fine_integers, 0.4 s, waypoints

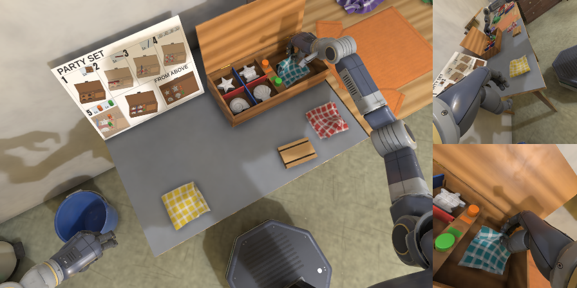R 737 -367 86, 15 0 -99, 99 1 15, 0, tips 16 42 122, 24 55 124, 6 55 124, -10 43 56, -22 42 51. L 416 464 174, 5 -13 -99, -30 94 -13, 29, tips 14 -25 124, 24 -69 125, 7 -69 125, -10 -40 66, -21 -39 59. Base. Camera 303 173 946, 29 -14 -95, -47 -88 -1
73732,-36685,8580,21309,21563,1532,0,1565,4237,12232,2381,5534,12413,591,5484,12365,-989,4284,5607,-2198,4152,5079,41586,46403,17354,-4839,30698,-2047,2900,1443,-2512,12394,2364,-6932,12516,673,-6892,12492,-985,-4003,6625,-2128,-3879,5926,0,0,0

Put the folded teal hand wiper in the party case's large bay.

75376,-36678,6429,21022,20916,2348,0,1637,4982,11942,2212,5197,12297,541,5183,12252,-993,4268,5634,-2129,4159,5147,41585,46392,17362,-4837,30672,-2001,2843,1454,-2490,12396,2362,-6938,12514,665,-6720,12483,-991,-4004,6640,-2105,-3881,5928,-4,14,1
